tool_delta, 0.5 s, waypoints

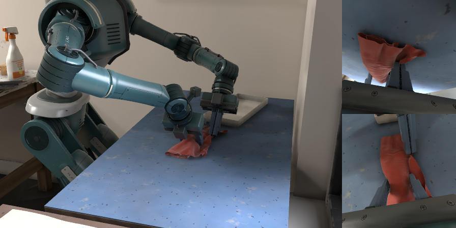R 65 457 1126, 27 77 58, 92 -2 -40, 46. L 135 455 1182, -22 81 -54, 93 1 -37, 2. Base. Camera 475, 0 32 95, 100 -1 0

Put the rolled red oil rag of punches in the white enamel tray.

R500504500506500505497 L500500500500500500498 B500500500
